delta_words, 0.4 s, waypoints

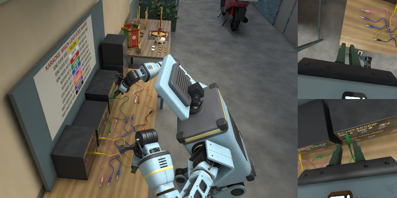R -198 984 1342, -62 78 7, 12 1 99, 30. L -30 876 640, -23 97 2, 9 0 100, 12. Base. Camera 1934, 2 60 80, 100 -4 0

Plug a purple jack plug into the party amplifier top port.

R right 36 up 12 near 53 cw 26 L left 1 B500500500
